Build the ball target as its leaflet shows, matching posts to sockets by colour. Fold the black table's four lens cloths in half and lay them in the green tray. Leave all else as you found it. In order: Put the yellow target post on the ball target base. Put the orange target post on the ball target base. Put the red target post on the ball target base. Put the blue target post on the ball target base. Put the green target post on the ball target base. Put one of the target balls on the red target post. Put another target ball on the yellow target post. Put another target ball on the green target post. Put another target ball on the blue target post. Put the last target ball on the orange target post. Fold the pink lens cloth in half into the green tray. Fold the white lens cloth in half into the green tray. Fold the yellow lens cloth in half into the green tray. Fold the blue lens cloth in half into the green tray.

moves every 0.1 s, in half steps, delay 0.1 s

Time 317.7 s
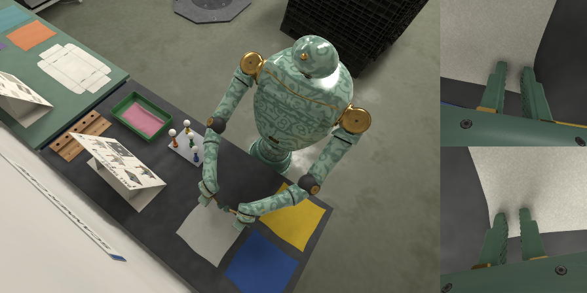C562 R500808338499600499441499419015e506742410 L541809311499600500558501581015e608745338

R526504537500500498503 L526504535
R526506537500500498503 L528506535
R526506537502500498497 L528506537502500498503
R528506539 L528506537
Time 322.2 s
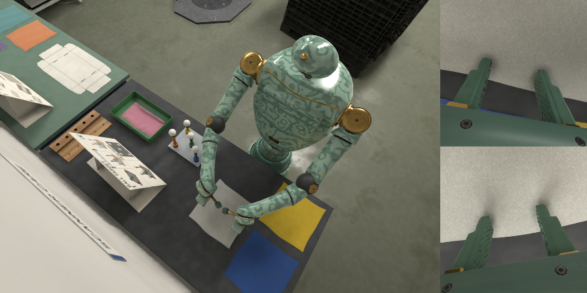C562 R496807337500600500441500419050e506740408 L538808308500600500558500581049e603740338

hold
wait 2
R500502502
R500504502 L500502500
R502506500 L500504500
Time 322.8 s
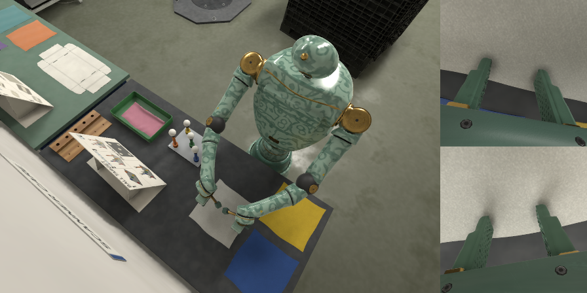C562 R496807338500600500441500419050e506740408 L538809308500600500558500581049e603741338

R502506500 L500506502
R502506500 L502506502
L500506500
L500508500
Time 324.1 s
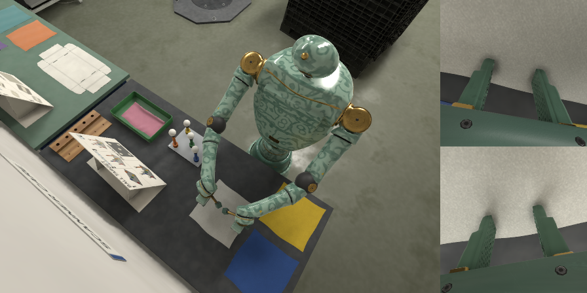C562 R496808338499600500441499419043e506740408 L538810308500600500558499581044e602740338

R500506500500500498494 L500504500500500502493
hold
L500506500
hold
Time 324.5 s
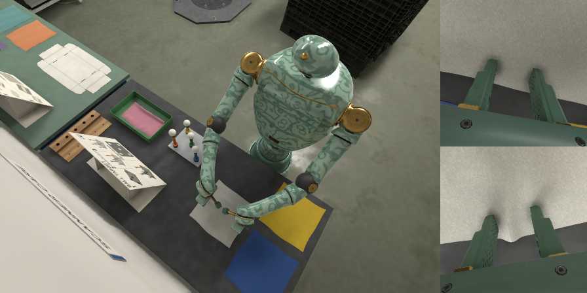C562 R496808338500600500441500419038e506740408 L538810308500600500558500581037e602740338

R502504500500500500494 L500506498500500500495
R502506500
hold
hold
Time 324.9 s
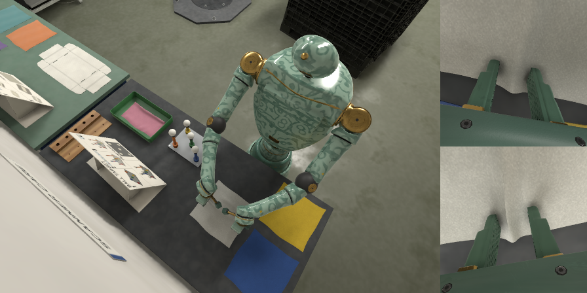C562 R496808338499600500441499419032e506740408 L538810308500600501558500581033e602740338

R500506500500500498495 L500504500498500500494
hold
L500506500
hold
R500506500500500500493 L500506500500500500494
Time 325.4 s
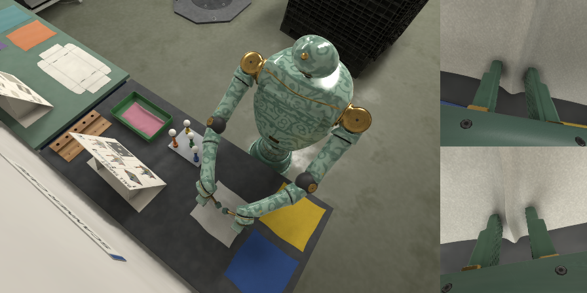C562 R496808337500600500441500419028e506739408 L538810308500600500558500581027e602740338

hold
hold
hold
R500506502500500500495 L500506498500500502494
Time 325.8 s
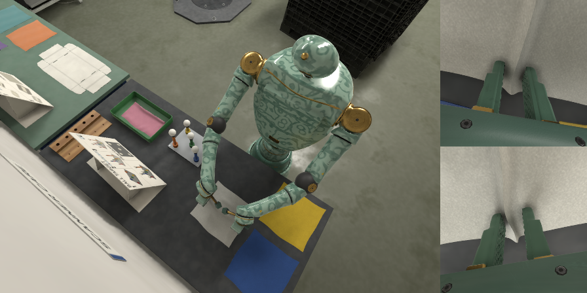C562 R496808337500600500441500419021e506739408 L538810308501600500558500581022e602740338

hold
hold
hold
R500506500500500500494 L500506500500500500494
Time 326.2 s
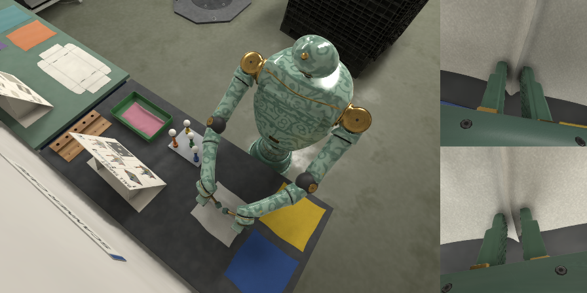C562 R496808337500600500441499419017e506740408 L538810308500600500558500581016e602740338

hold
hold
hold
R500506500500500498496 L500504498500500500496
L500506498
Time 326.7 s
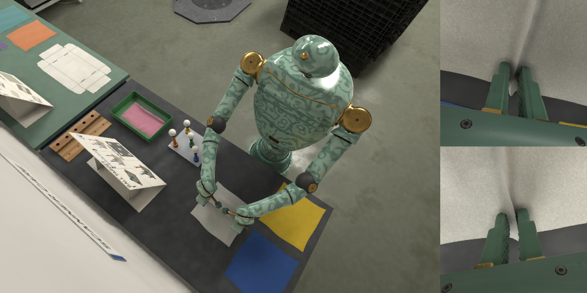C562 R496808338500600500441500419006e506740408 L538810308500600500558500581004e602740338

L500506500500500500503
hold
L500506500500500500495
hold
hold
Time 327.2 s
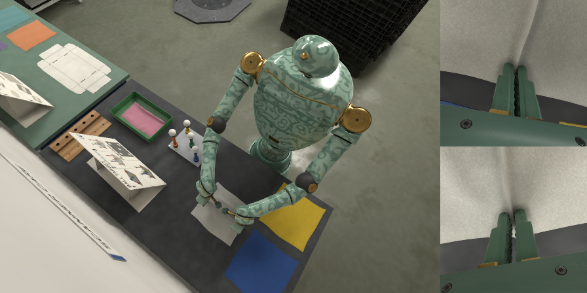C562 R496808338500600500441500419006e506739408 L538810308500600500558500581002e602740338

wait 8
R500504500
hold
R498506500500498500495
hold
hold
hold
L500508500
hold
hold
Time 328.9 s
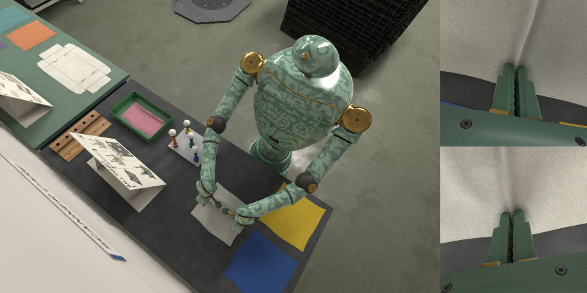C562 R496808338500600500442500419002e506739408 L538810308500600500558500581002e602740338

R498492500 L502492500
R498476500 L502476500
R500456500 L500456500
R502442502 L502444500
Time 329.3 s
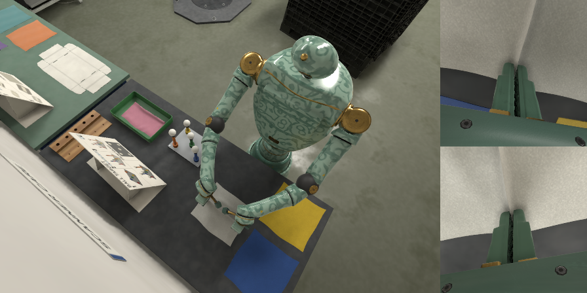C562 R496805337500600500442500419002e505740409 L538807308500600500558500581002e603741337

R502438502 L502440502
R500440500 L500442500
R500442500 L500442500
R500442500 L502440502
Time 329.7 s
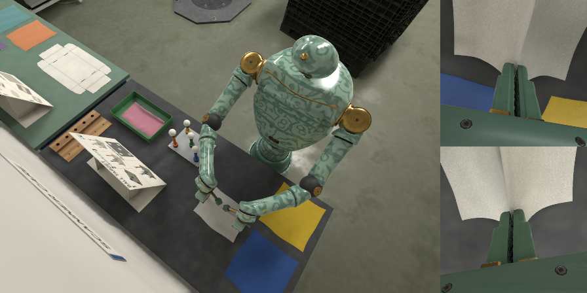C562 R496792337500600500442500419002e501737410 L538794307500600500558500581002e606739335

R502440502 L502438502
R502440502 L502440502
R502440502 L503442505
R505442505 L505442505
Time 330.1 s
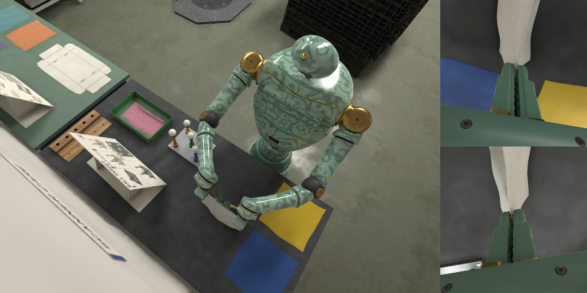C562 R496780338500600500442500419002e498733410 L538782308500600500558500581002e606736332

R506444509 L506442509
R508446514 L508444514
R508448514 L510448514
R510454514 L510454514
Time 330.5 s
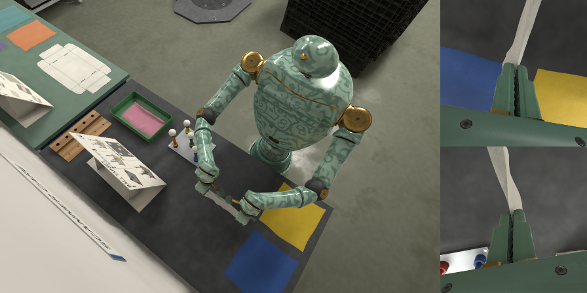C562 R498767340500600499442499419002e494727411 L540768310500600499558501581002e608731328

R508464512 L508464512
R506474509502500500500 L506476509
R503484505 L503486505
hold
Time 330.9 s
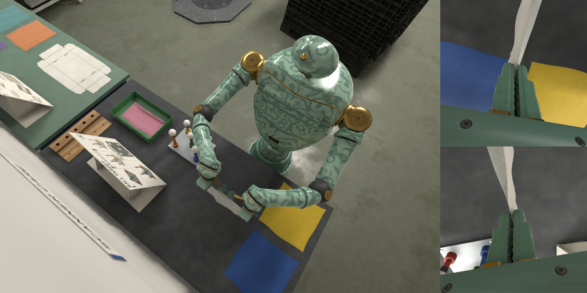C562 R499761342500600500442500419002e491724411 L541763312500600500558500581002e609728326

hold
hold
hold
B500497500
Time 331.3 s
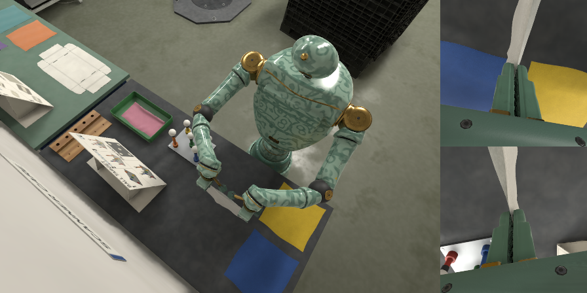C562 R499761342500600500442500419002e491724411 L541763312500600500558500581002e609728326

B500492500
B500486500
B499481500
B499476500
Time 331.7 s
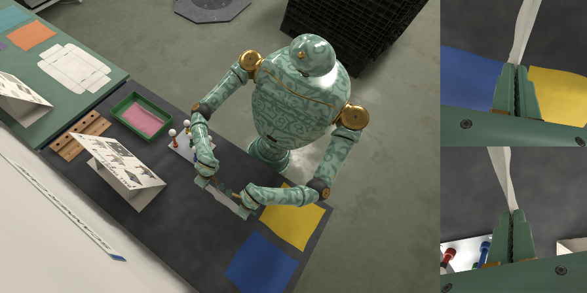C562 R495761345500600500442500419002e487724414 L537763315500600500558500581002e605728329

L502498502 B499472500
R500500502 B499467500
B499463500
B499459500
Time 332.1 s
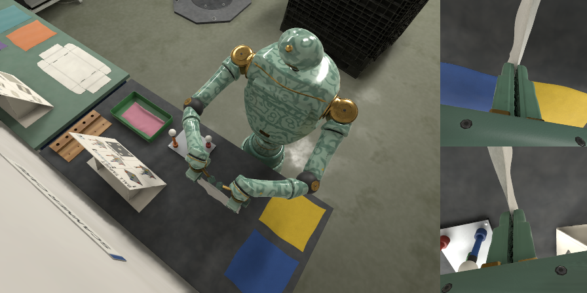C562 R486761352500600500442500419002e480724420 L528763322500600500558500581002e598728335

B499455499
B499450499
B499447500
B499444500
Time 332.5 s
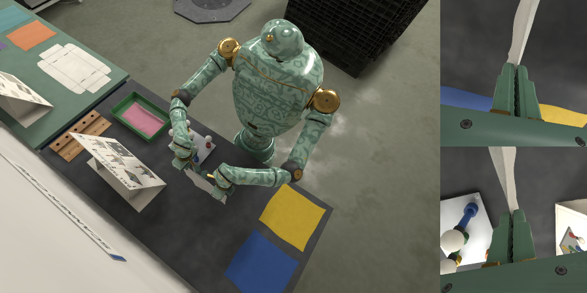C562 R468761366500600500442500419002e460724435 L510763336500600500558500581002e578728349

B499442500
B498440500
B498438500
B498435499
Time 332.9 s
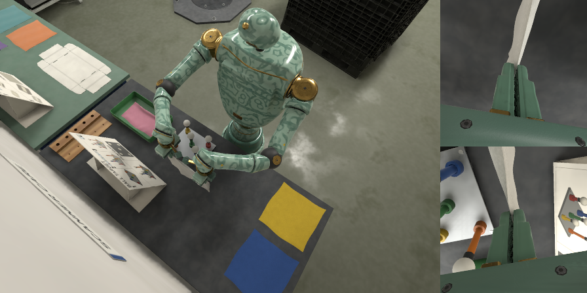C562 R448761381500600500442500419002e441724451 L491763351500600500558500581002e558728365

B499434499
B499434500
B498434500
B498433500
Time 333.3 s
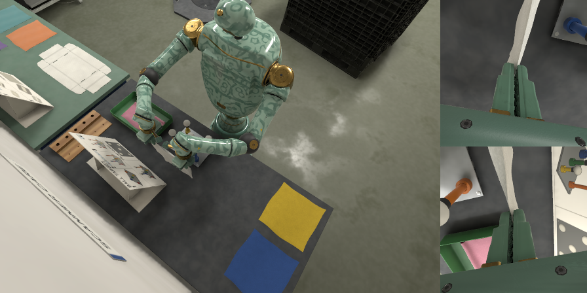C562 R426761398500600500442500419002e419724468 L468763368500600500559500581002e536728382

B498433500
B499434500
B499436499
B498438499
